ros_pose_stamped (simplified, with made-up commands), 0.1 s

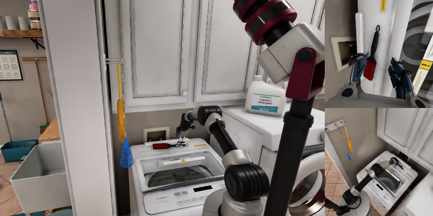R 347 -683 1126, 25 -42 -87, -26 84 -48, 69. Camera 217 625 1802, 19 -93 -30, -98 -20 1
pose: {position: {x: 0.3473, y: -0.6833, z: 1.1261}, orientation: {x: -0.159, y: 0.954, z: -0.235, w: 0.091}}
gripper: {position: 0.0691}

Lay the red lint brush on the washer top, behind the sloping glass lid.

finished: true
